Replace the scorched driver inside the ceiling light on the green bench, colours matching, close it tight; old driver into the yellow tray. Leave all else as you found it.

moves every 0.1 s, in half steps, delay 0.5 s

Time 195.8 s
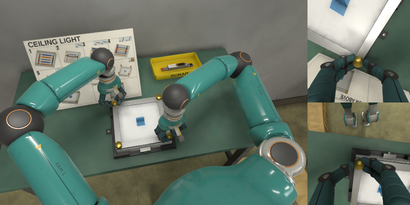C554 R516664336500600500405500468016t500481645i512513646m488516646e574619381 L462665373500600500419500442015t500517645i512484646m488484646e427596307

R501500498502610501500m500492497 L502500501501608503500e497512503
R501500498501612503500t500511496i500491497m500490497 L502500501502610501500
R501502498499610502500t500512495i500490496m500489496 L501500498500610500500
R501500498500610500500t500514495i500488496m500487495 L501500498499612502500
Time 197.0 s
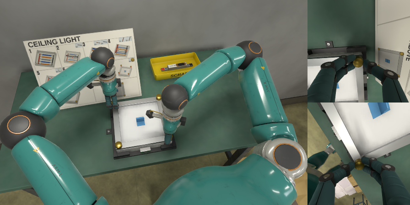C554 R515664336500600500534500594015t500483645i512513646m488516646e576606378 L462665374500600500505500600015t500517645i512485646m488485646e425604308

R501500498499610502500 L499500497500610500500
R501502498499610502500e502476488 L499502497502610501500
R501502496502610501500 L499502497501610503500
R501500496502608501500 L499500497499608502500
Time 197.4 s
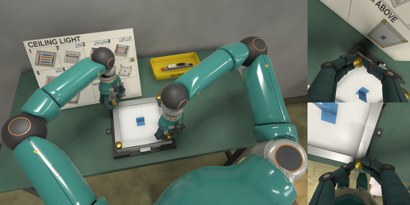C554 R515664337500600500592500539015t500483645i512513646m488516646e577601377 L463665374500600500576500564015t500517645i512485646m488485646e424606309

R501500498500610500500 L499500497500610500500e498502499
R499502497500610500500 L499500497500610500500
R499502497502610501500e501472485 L499502497500610500500
R501500498502610501500t500512495i500491496m500489496 L499502497500610500500
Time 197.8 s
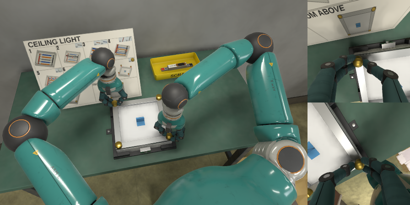C554 R515664337500600500591500458015t500483645i512513646m488516646e579596375 L463665373500600500599500487015t500517645i512485646m488485646e423609309

R500500500502610501500t500514494i500490495m500488495 L499500497502610501500
R500502500502592501500 L498502499500592500500
R500500500502558501500t500512495i500491496m500489496 L498502499500560500500
R500500500502532501500t500506498i500495499m500494499 L500502500500534500500t500493497i500506498m500506498
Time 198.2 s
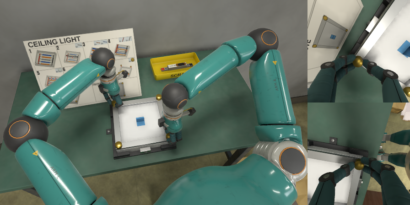C554 R516664337501600500530500405015t500482645i512512646m488516646e579591373 L462665373500600500558500418015t500516645i512484646m488485646e423610309

R500500500500522500500t500499500i500500501m500499500 L500502500500522500500t500501500i500501500m500501500
Rt500499500i500501500m500501500 L501500498t500502500i500499500m500499500
R499500502500496500500t500498500i500503500m500502500 L501498498500494500500t500503500i500497500m500498500e501490498
R499498502500484500500t500497500i500504500m500503500 L500498500500482500500t500503500i500496500m500497500
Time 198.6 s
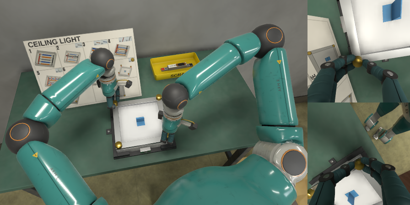C554 R516664337500600500460500408015t500483645i512513646m488516646e579586370 L462665373500600500489500401015t500516645i512484646m488484647e422613309

R499496502500476500500t500494500i500509500m500506500e502498501 L500498500500476500500t500505500i500494500m500494500
R498498499500454500500t500496500i500510500m500506500 L500496500500454500500t500505500m500494499
R498498499498420499500i500507500m500503500 L502498501500422500500i500497500m500496499
R500500500498398499500i500502500 L502500501498400499500m500499500
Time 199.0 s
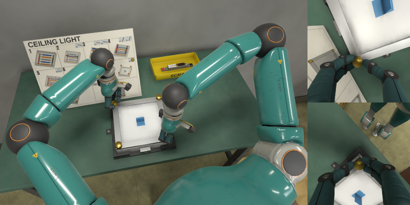C554 R516664337500600500450500413019t500480645i512515646m488518646e579585369 L462665373500600500478500402019t500518645i512482647m488482647e422613309

R498500499498392499500e499522513 L502500501498392499500
R498500499498390499500 L502498501500390500500
R498500499498390499500 L502498501501390498500e501486496
R498502499498390499500e496520509 L499500502501390498500
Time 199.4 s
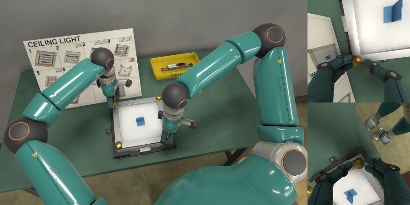C554 R516663337500600500475500403030t500476645i512523647m488523646e579585370 L462665373500600500506500400029t500523645i512477647m488477647e422612309

R499500497500390500500 L499500502500390500500
R499500497500390500500 L499500502500390500500
R501500498498390499500 L501500503500390500500
R500500500498390499500e497520507 L501500503498390499500
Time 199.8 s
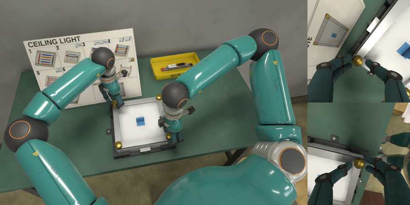C554 R515663337500600500554500416031t500476645i512524647m488524646e579591373 L463664373500600500576500435031t500524645i512476647m488476647e423611309

R500500500498390499500 L500500500499390497500
R501500498499390497500 L498500499500390500500
R501500498500390500500 L497500501500390500500e505482498
R501500498498390499500 L499500502500390500500
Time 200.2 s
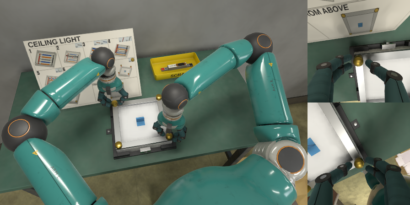C554 R515663336500600500600500492031t500476645i512524647m488524646e578598376 L462665373500600500597500522031t500524645i512476647m488476647e424608309

R501500498498390499500e496518505 L499498502500388500500
R500500500498390499500 L499500502501390498500
R500500500498388499500 L498500499501390498500
R502500501500392500500e496522505 L498500499498392499500
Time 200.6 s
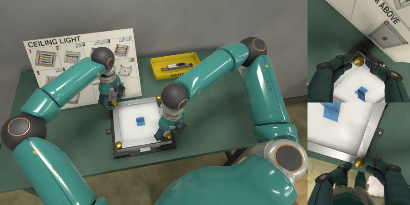C554 R515663336500600500580500560031t500476645i512524647m488524646e577601377 L462665373500600500558500581031t500524645i512476647m488476647e424607309

R502500501500392500500 L498500499498390499500
R503500499499390497500 L501500498500390500500
R500500500499390497500e494520504 L499500497500390500500e506482496
R499500502498390499500 L498500499501390498500
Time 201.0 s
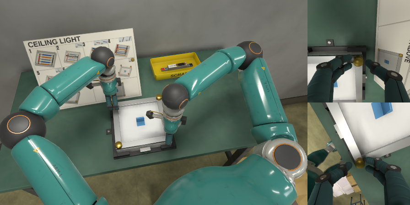C554 R516663336500600500509500600031t500476645i512524647m488524646e577606378 L462665374500600500479500598031t500524645i512476647m488476647e425603308

R501500503498390499500e499520504 L500500500501392498500
R500502500498390499500t500505500i500495500m500496500 L500500500499390497500t500495500i500505500m500505500
R500504500500390500500 L501502498499390497500
R499504502500412500500t500505500i500495500m500496500e495516502 L501504498500412500500i500505500m500506500e509482499
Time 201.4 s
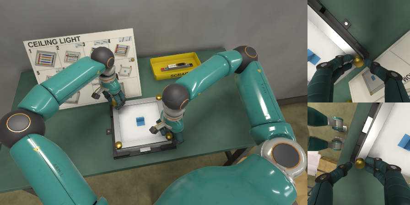C554 R516663336500600500433500574031t500476645i512524647m488524646e575612380 L462665373500600500414500551031t500524645i512476647m488476647e426601308

R499504502501448498500t500505500i500495500m500496500 L501504498500448500500t500495500i500505500m500506500
R500502500500474500500t500502500i500495500m500496500 L503502499500476500500i500505500m500506500
R500500500500486500500t500499500i500495500m500496500 L500500500500486500500t500498500i500505500m500503500
R500500500500494500500i500495500m500495500 L500500500500492500500t500501500i500505500m500500499
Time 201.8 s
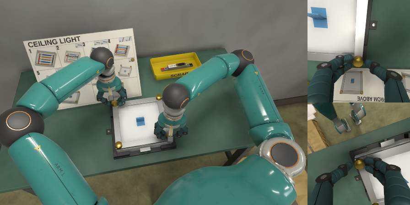C554 R516663336500600500400500501027t500478645i512522647m488522646e575616380 L462665373500600500404500471027t500522645i512478647m488478647e427597307

Rt500504499i500498499m500499500 Lt500494498i500504499m500506498
Rt500511496i500494497m500495498 Lt500488495i500507497m500511496
Rt500517494i500490496m500491496 Lt500487495i500507496
Rt500517493i500489495m500489495 Li500508497
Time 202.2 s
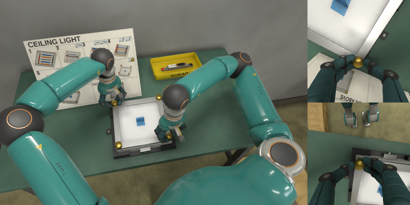C554 R516664337500600500407500464019t500481646i512516647m488517647e574619381 L462665373500600500422500438018t500518646i512484647m488483648e428595307

Ri500489496m500488496
Ri500489496m500488496
R497500501500502500500 L500500500500504500500i500508497
R497500501500508500500 L500500500500508500500
R498500499500514500500 L500500500500512500500
R498500499500522500500 L499500502500522500500
R498500499500556500500 L499500502500556500500
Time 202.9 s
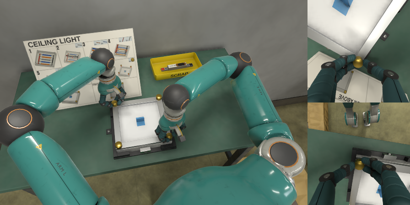C554 R516664337500600500407500464015t500483645i512514646m488516646e574619381 L462665373500600500422500437015t500517645i512485646m488484647e428595307

R498500499502592501500e506480500 L499500502499592502500
R500500500502606501500 L499500502499608502500
R500500500501610503500 L499500502500610500500
R500500500501610503500e506478496 L499500502500610500500
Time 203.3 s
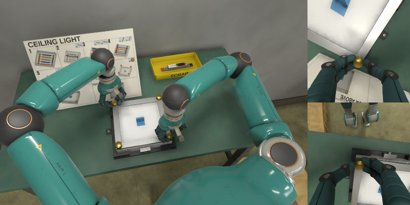C554 R516664337500600500404500471015t500483645i512514646m488516646e574619381 L462665373500600500418500443015t500517645i512485646m488484647e428595307

R500500500502610501500 L501500503502610501500
R500500500500610500500e504474495 L502500501502610501500e496510500
R500500500500612500500 L502500501501610503500
R501500498502610501500 L502500501499608502500
